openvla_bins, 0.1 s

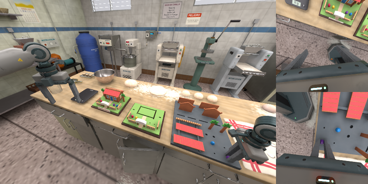R 484 344 486, 0 82 57, 37 -53 76, 18. L -410 50 523, 0 82 57, 100 -5 7, 128. Base. Camera 594, 0 -82 -58

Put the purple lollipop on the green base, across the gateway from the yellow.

127 128 128 128 128 128 23 128 128 128 128 128 128 255 128 128 128
